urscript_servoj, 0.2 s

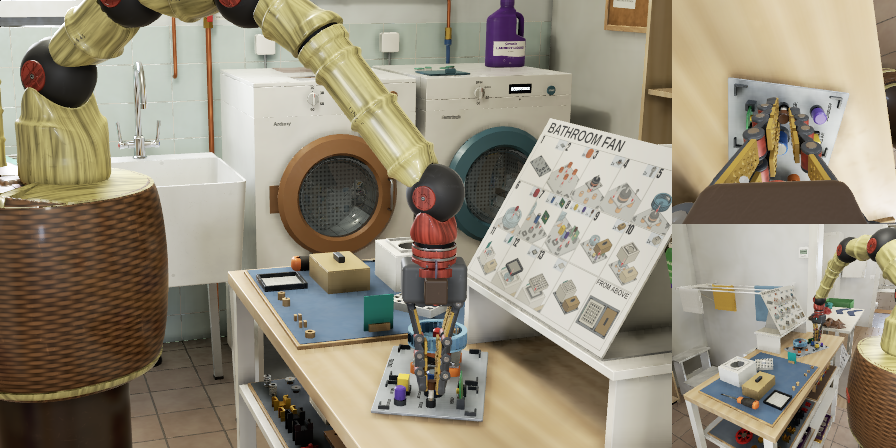R joints 68 51 27 58 0 42 60, 300 -669 54, 0 0 -100, -78 63 0, 11. Torso joints 396. Base. Camera -640 -1631 616, 60 76 -24, 78 -62 0
servoj([1.1889, 0.8950, 0.4788, 1.0182, 0.0022, 0.7402, 1.0554])
rq_move(233)
set_torso([0.396])
set_base([0.000, 0.000, 0.0000])

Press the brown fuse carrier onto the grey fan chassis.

servoj([1.1880, 0.9047, 0.4776, 1.0117, 0.0005, 0.7401, 1.0577])
rq_move(254)
